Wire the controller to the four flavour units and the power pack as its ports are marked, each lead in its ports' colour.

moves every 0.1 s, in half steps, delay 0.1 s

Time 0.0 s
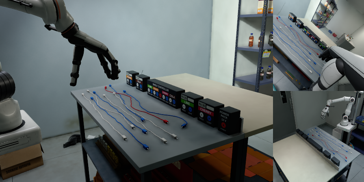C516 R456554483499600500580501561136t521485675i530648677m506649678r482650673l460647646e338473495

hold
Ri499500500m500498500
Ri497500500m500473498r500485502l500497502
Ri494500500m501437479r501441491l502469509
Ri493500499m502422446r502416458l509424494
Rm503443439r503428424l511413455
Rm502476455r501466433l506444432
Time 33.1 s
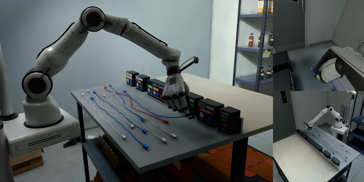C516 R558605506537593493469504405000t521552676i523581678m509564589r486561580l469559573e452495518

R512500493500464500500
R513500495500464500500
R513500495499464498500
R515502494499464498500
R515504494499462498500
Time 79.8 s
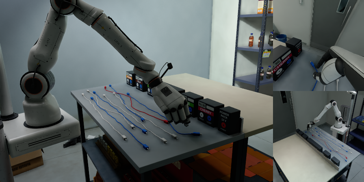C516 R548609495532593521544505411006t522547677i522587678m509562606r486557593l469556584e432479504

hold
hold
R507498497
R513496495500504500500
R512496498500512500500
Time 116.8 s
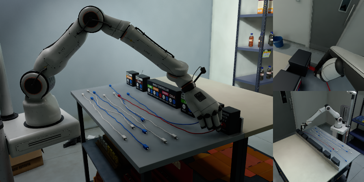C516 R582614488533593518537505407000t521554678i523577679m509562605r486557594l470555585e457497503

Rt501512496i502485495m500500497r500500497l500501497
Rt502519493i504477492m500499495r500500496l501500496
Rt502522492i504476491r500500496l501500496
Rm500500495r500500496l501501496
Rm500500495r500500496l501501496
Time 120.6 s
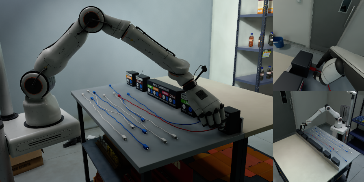C516 R584612490533593518538504407009t521545677i522588678m509562601r486558590l470555584e458498504

R464454518500514500500m500500503r500499502
R440456529500524500500
R429462539500532500500m500500502r500499501
R427472544501536502500
R429480544501536502500
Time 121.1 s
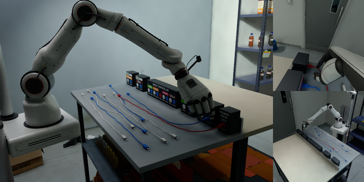C516 R572601497537592511518504402007t521546677i522587678m509562605r486557593l470555584e448489510

R433486544501536502500
R437492543501536502500
R443494541501536504500
R444496538501534504500
R444498538501534502500
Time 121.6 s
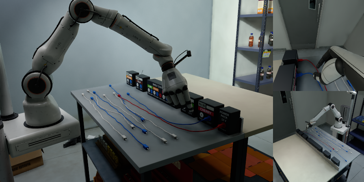C516 R555597508539592498484505401007t521546677i522587678m509562605r486557593l470555584e444488517

R444500540501536502500
R444500540501538502500
R446502539501538502500
R446504537501536502500
R446504539501536504500
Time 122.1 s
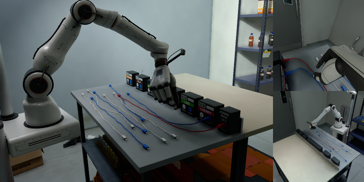C516 R540597519536592485452504412007t521546677i522587678m509562605r486557593l470555584e445491524

R446504537501536502500
R446506539501536502500
R443506541503536501500
R443508541503536501500
R440512539501536502500
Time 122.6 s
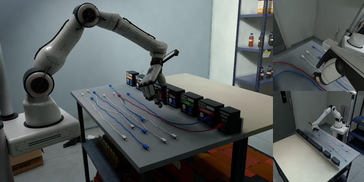C516 R525598529529592474425505433007t521546677i522587678m509562605r486557593l470555584e446493529

R437514543501536502500
R433518544503536501500
R433524542503534501500
R442530532501528502500
R455536521501520502500
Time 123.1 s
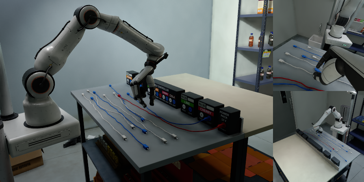C516 R510602540520592467409505458007t521546677i522587678m509562605r486557593l470555584e446495532

R472534506503510503500
R490526495
R497514493
hold
hold
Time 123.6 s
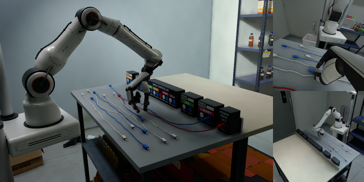C516 R503610542516593466406504467007t521546677i522587678m509562605r486557593l470555584e447496534

hold
hold
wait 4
R500506489
R501512480
R502520476
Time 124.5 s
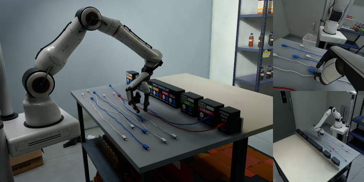C516 R503611540516593466406504467007t521546677i522587678m509562605r486557593l470555584e448496533

R502526476
R499528481
R500526487
R500520494
R499512496
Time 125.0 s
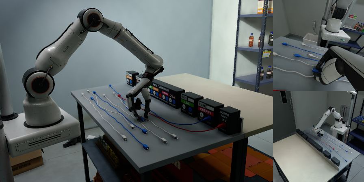C516 R504618536516593466406504467007t521546677i522587678m509562605r486557593l470555584e450498533

hold
R499508498t500501500
Ri499501501
hold
Rt499504500i499500501
R499504498t499506499i500496500
R500502500t499506499i500495500
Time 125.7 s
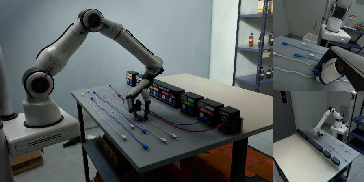C516 R503618536516593466406504467004t522548677i522585678m509562605r486557593l470555584e450498533

Rt500506500i501494500
Rt500501500i500497500
Rt500505499i501494499m500500499r500500499
Rt501511497i502488497m500500495r500500496l500501497
Rt501515496i502485495l501500496
Rm500500495r500500496l501501496
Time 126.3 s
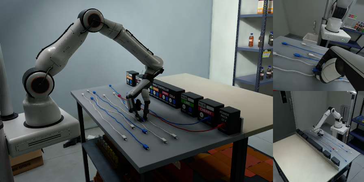C516 R503618536516593466406504467000t522551677i523581679m509562602r486557591l470556583e450498533

R501502497i502485495m500500496r500500496l501501496
R501492497m500500496r500500496
R501482497m500500496r500501496l500501497
R501466497499494498500t501512496i502488496m500500496r499501496l500501497
R504454499499488498500t501509497i502492497m500500496r499501496l500501497
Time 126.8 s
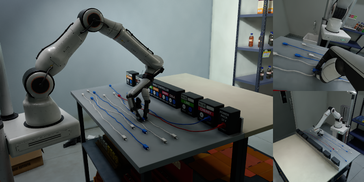C516 R504617536516593466406504467000t521551677i523580679m509562597r486557586l470557578e450498532

R510452498500478500500t501507498i501493498m500500496r499501497l500501497
R516454496500470500500t501509498i501492498m500501496r500502498
R520458497498466501500t501510497i501490497r500502498l500501498
R526462495498466501500t501512497i502489496m500501498r500502498
R530470495497466499500t501513496i502487496
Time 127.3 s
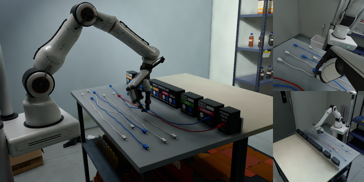C516 R509604535524593472418504444000t521551677i523580679m509564591r486560581l469559573e442490530

R532476494497466499500t501514496i502487496m500500499r499501499
R533482496499464498500t502515495i502486495
R533488496499464498500t502513496i502488496m500500499l500500499
R534490494499464498500t502514496i502487496r500501499
R534492494499464498500t502515496
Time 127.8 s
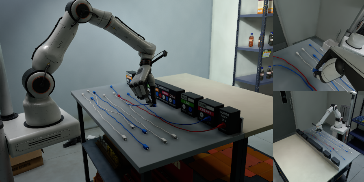C516 R519599535532593481441504419000t521551677i523580679m510564589r485560580l468559572e438487529

R534494494499464498500i502486495
R535496496499464498500
R535500496499466498500
R535502497499466498500
R535504497499464498500
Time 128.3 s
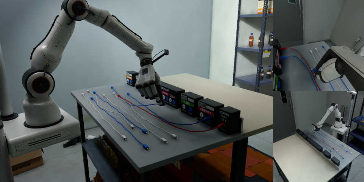C516 R529599535537593493472504404000t521551677i523579678m510564589r486561579l468559572e435485526

R535506497500464500500
R537508495500464500500
R537508497501464497500
R538512499501464497500
R539516501499464498500
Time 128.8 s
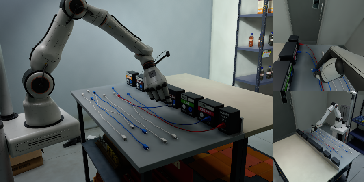C516 R539601535537593505503504400000t521551677i523579678m510564589r486561579l468559572e434484524

R539522502499466498500
R540524504501468497500
R536524504501474497500
R527524505501482497500
R522522507501490497500
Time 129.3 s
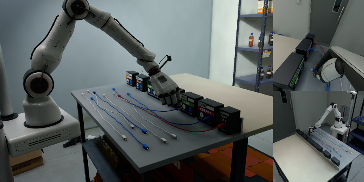C516 R550608537533593516535504406000t521551677i523579678m510564589r486561579l468559572e439486522

R517518506
R507510502500500500500t502514496i502490497
Rt501510497i501493498
Rt501509497i501495498m500500501r500500501l501500501
Ri501494498m500499502r500499502l501499502
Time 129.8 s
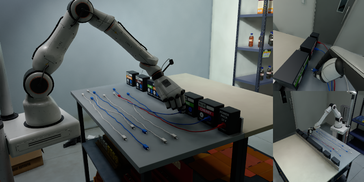C516 R553612538533593518538504407000t521551677i523580679m510564589r486561579l468559572e441488523

R500498500t501508498
R508496504m500499502
R517496506
R522496507
R519496506500498500500i501492498r500500501l501500501
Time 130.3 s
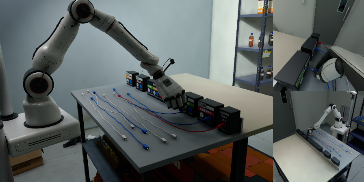C516 R556611539533593518538504407000t521551677i523581679m510563592r486560581l469558574e444489524

R515496505
R510498505
R508496504
R505496502
R503498501
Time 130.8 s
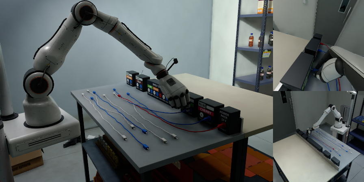C516 R560611541532593518538504408000t521551677i523581679m510563592r486560582l469558575e445491524

R503498501
R503498501t501509497i501492497r500500499
R503498501t502511497i501490497m499501499r500500498l500501499
Rt503512496i502489496m500501498r500501498l500501498
Rt503513496i502488496r500501498
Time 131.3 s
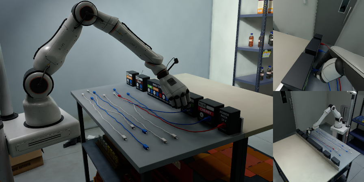C516 R560611541532593518538504408000t520551677i523581679m509563592r486560581l469559574e446491524

Rt503514496i502486496m500500498
Rt503517495i502484495
Rt504520494i504481493
R503500503t504521493i504480492r499500499
hold
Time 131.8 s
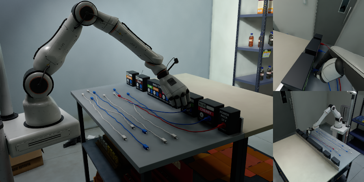C516 R560611541532593518538504408000t520552677i524580679m509564589r486561580l469559573e446491524

R507500506
R509502507
R509502507
R508500510
R509500512
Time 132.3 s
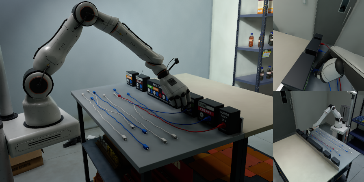C516 R560611541532593518538504407000t519553676i523580679m509564589r485561580l469559573e446492525

R510498509t507519494
R511498507501498497500t504519494
R513502506
R513508506
R510508509
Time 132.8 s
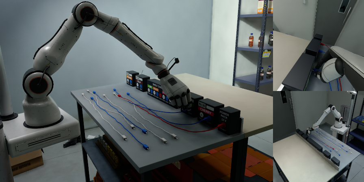C516 R561611541532593518538504407000t517554676i523581679m509564589r485561580l469559573e446492525

R509504514
R509500514
hold
R511498511
hold
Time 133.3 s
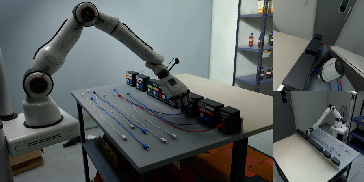C516 R561611541533593517538504407000t517555676i523582679m509564589r485561580l469559573e447492525

hold
hold
hold
R507500512
hold
R509498512
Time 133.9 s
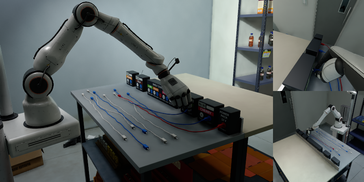C516 R561611541533593517538504407000t517555676i523582679m509564589r485561580l469559573e447492525

R510498509
R509502507
R509506507
R510506509
R509504512
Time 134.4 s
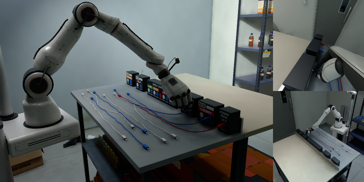C516 R562611541533593518538504407000t516555676i523582679m509564589r485561580l469559573e447492525

hold
R509500512
hold
hold
hold
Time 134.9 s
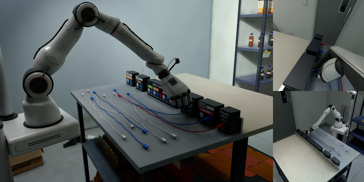C516 R562611541533593517538504407000t516555676i523582679m509564589r485561580l469559573e447492525

R507500512
R507500514
R509498514
R511498511
R512502508
